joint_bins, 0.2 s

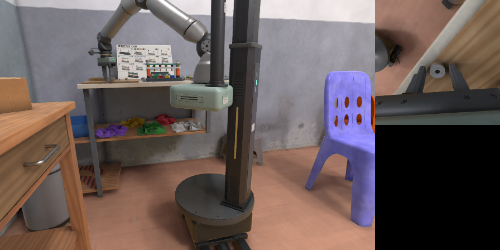R joints -16 47 -15 75 13 59 90, 663 74 827, 0 0 -100, 100 -2 0, 44. Torso joints 421. Base. Camera -402 906 876, 51 -82 -26, -85 -52 -1

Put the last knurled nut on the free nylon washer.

128 129 128 128 128 127 128 102 128 128 128 128
